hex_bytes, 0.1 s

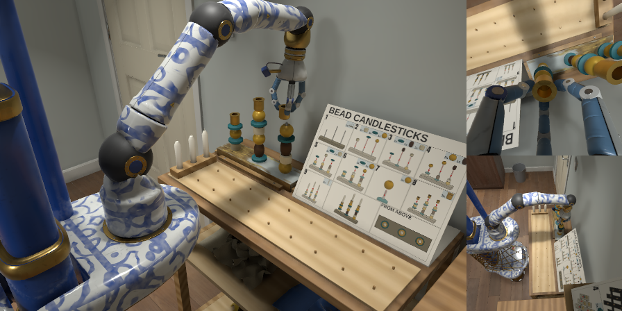R 146 431 1096, -11 99 -3, 8 4 100, 29, tips 0 -25 146, 22 13 146, -14 8 146. Base. Camera 688, -2 47 88, 100 4 0

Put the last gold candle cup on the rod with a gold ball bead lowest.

7F88007FD800800800E6D800800800800800800800800800800800800
